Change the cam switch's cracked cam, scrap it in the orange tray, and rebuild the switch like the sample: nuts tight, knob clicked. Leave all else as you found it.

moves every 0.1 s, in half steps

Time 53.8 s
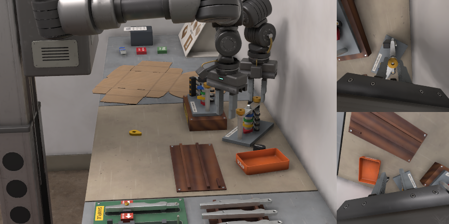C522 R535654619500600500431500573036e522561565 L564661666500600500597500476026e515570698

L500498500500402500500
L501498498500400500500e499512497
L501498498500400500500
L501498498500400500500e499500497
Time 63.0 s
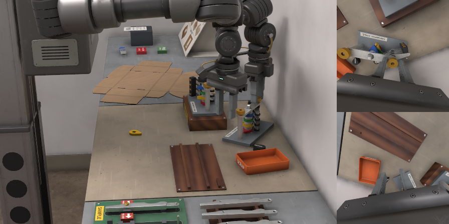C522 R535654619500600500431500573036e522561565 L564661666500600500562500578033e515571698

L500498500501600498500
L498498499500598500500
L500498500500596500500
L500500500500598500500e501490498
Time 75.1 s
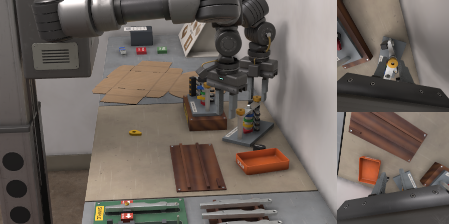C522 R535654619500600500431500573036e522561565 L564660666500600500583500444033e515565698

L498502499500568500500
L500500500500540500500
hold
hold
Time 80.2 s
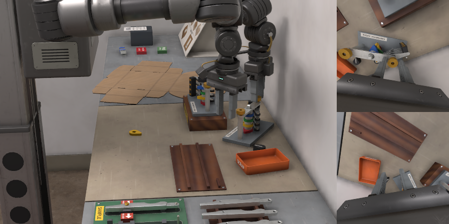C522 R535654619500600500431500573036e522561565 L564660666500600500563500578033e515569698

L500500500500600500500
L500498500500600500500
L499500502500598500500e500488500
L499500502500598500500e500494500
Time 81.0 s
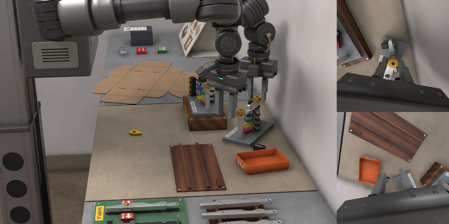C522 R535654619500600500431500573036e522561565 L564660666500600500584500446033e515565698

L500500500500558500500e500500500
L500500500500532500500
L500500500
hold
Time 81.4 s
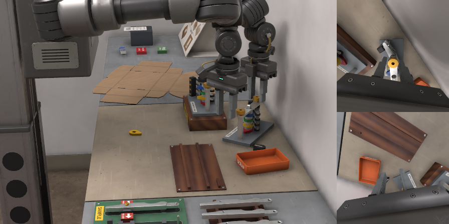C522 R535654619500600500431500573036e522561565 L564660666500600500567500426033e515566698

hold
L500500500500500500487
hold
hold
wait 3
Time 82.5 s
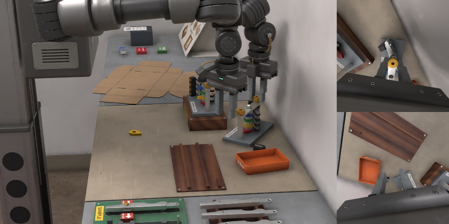C522 R535654619500600500431500573036e522561565 L564660666500600500581500441026e515567698

L500500500500408500500
L500498500500402500500
L500498500500400500500
L500498500500400500500e500512500
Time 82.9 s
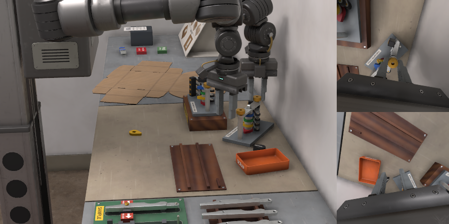C522 R535654619500600500431500573036e522561565 L564660666500600500600500507026e516572699

L500498500500402500500e498502499
L500498500500402500500e501498498
L500500500500400500500e498498499
L500500500500400500500e498498499
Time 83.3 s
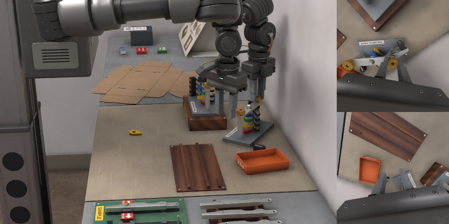C522 R535654619500600500431500573036e522561565 L564660666500600500570500572026e516572698

L500498500500400500500e498500499
L500498500500402500500e500498500
L500498500498402499500
L500498500500402500500
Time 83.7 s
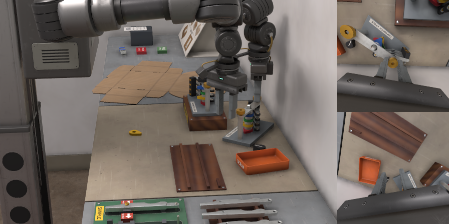C522 R535654619500600500431500573036e522561565 L564660666500600500504500600026e516573699

L500496500500406500500
L500496500498420499500
L500494500500440500500
L500494500500468500500
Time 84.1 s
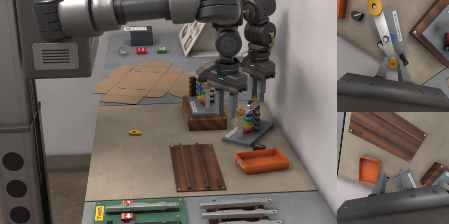C522 R535654619500600500431500573036e522561565 L564660666500600500448500585026e515576698

hold
hold
L500500500500500500500
hold
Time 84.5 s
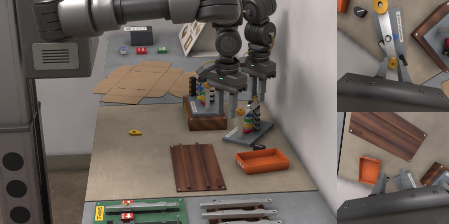C522 R535654619500600500431500573036e522561565 L564660666500600500444500583026e515577698

hold
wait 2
L500500500500500500510
L500500500500500500507
hold
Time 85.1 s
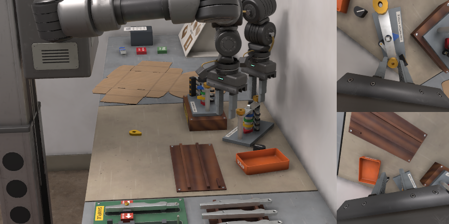C522 R535654619500600500431500573036e522561565 L564660666500600500444500583036e515577698

hold
L497498501500514500500
L499496502500538500500
L500496500498564499500
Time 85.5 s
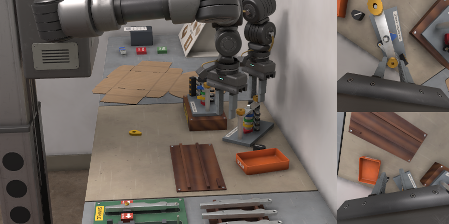C522 R535654619500600500431500573036e522561565 L564660666500600500454500589033e515576698

L501498498498584499500e497476505
L500498500500594500500
L499500502503598499500
L500500500500598500500
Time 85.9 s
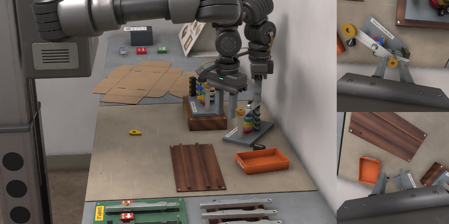C522 R535654619500600500431500573036e522561565 L564659666500600500519500598033e516571699

L500500500500600500500
L500500500500600500500
L498500499500600500500
L500500500500598500500
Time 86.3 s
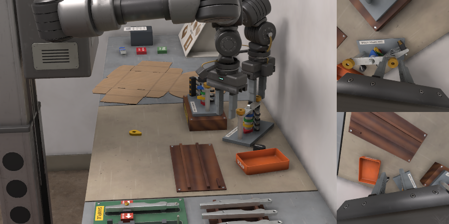C522 R535654619500600500431500573036e522561565 L564660666500600500580500560033e515568698

L499500502500598500500
L499500502500598500500e501490503
L500500500500598500500
L500500500500598500500e502500501
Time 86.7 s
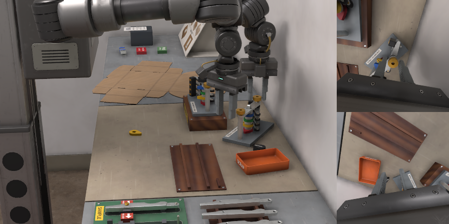C522 R535654619500600500431500573036e522561565 L564660666500600500600500492033e515565697

L500500500501600498500e502504505
L500500500500590500500
L500500500500574500500e500500500
L500498500500550500500
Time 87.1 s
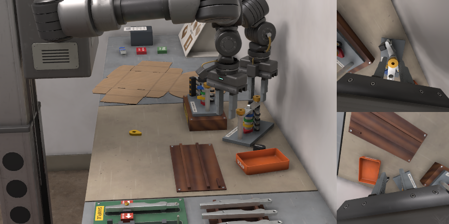C522 R535654619500600500431500573036e522561565 L564660666500600500574500433033e515565697

L499500502500522500500
hold
L500500500
L500500500500500500500
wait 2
L500500500500500500487
hold
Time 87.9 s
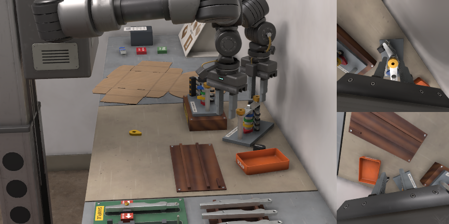C522 R535654619500600500431500573036e522561565 L564660666500600500567500425033e515565697

L498500499
hold
hold
hold
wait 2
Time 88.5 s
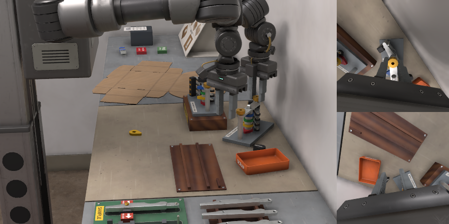C522 R535654619500600500431500573036e522561565 L564660666500600500567500425026e515565697

L500500500500486500500
L500500500500464500491
L500500500500438500500
L500500500500416500500
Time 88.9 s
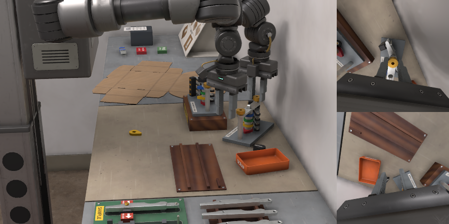C522 R535654619500600500431500573036e522561565 L564660666500600500583500444026e515567698

L500500500500406500500
L500500500500402500500
L500500500500400500500
L499500502500402500500e501510503
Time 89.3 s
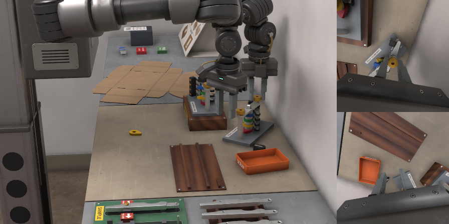C522 R535654619500600500431500573036e522561565 L564660666500600500599500513026e516572698

L499500502500402500500e499500502
L499500502500400500500e499496502
L500500500500400500500
L500500500500400500500e501500498
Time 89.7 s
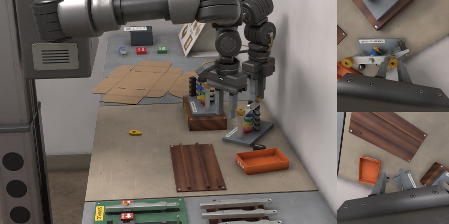C522 R535654619500600500431500573036e522561565 L564660666500600500565500576026e516573699

L500500500500402500500e500494500
L500500500500402500500
L500498500500402500500e499510502
L500498500500400500500
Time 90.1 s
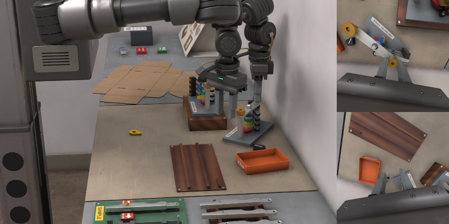C522 R535654619500600500431500573036e522561564 L564660666500600500499500600026e516573699

L500496500500408500500
L500496500500426500500
L500496500500450500500
L500494500500476500500
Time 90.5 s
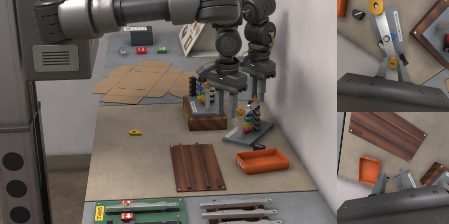C522 R535654619500600500431500573036e522561564 L564660666500600500447500585026e515576699

hold
hold
L498498499
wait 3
L498498499500500500510
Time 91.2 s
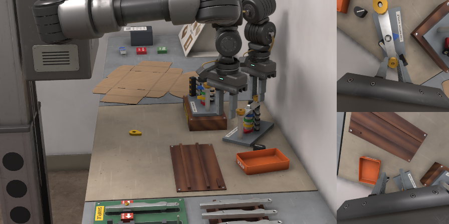C522 R535654619500600500431500573036e522561565 L564660666500600500444500583026e515576699

L498498499500500500508
hold
hold
L499502502500502500500
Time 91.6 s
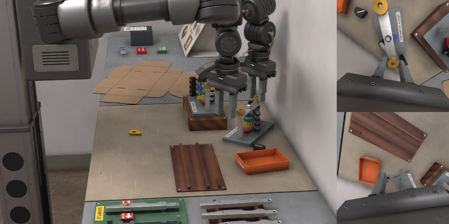C522 R535654619500600500431500573036e522561564 L564659665500600500444500583034e516576699

L501500503500520500500
L502498501500544500500
L500496500500570500500
L499498497500588500500e500478500
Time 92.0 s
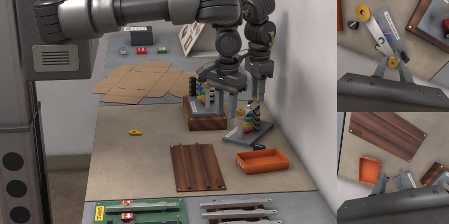C522 R535654619500600500431500573036e522562564 L564659666500600500479500598034e516575699

L498500499500596500500e502468501
L499500502500598500500
L499500502500600500500
L498502499500600500500
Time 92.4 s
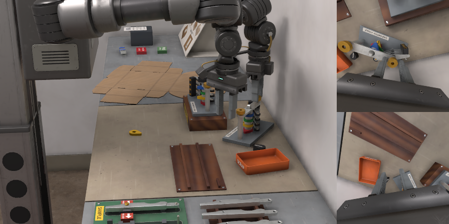C522 R535654619500600500431500573036e522561565 L564660666500600500550500587034e515569699

L501500498500598500500
L500500500500600500500
L500500500500598500500
L500498500500600500500e500492500
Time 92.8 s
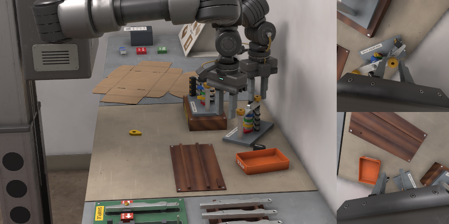C522 R535654619500600500431500573036e522561565 L564660666500600500595500531034e515566698

L500500500500598500500e501500503
L499502502500598500500e502504505
L500500500500598500500
L500500500500596500500e500496500
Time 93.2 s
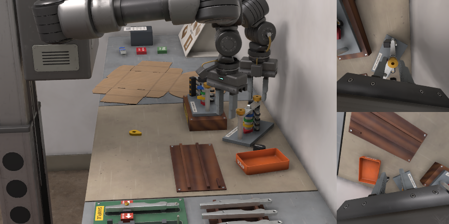C522 R535654619500600500431500573036e522561564 L564660666500600500592500460034e515565698

L500500500501586498500e501506503
L500500500500570500500
L499500502500542500500
hold
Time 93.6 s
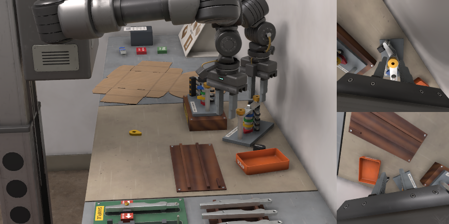C522 R535654619500600500431500573036e522561565 L564660666500600500567500426034e515566698

hold
L500498500500500500500
hold
L500500500500500500487
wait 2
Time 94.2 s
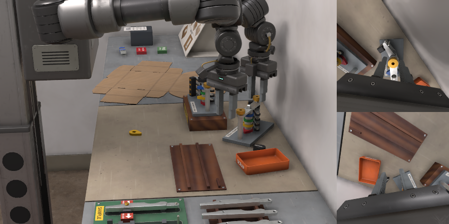C522 R535654619500600500431500573036e522561565 L564660666500600500567500425029e515565698

hold
L498500499500498500500
L500500500500480500500
L500500500500456500500
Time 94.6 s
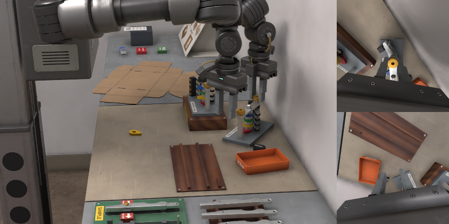C522 R535654619500600500431500573036e522561565 L564660666500600500571500429026e515566698

L500500500500430500490
L500500500500412500500
L500500500500404500500
L498500499500402500500
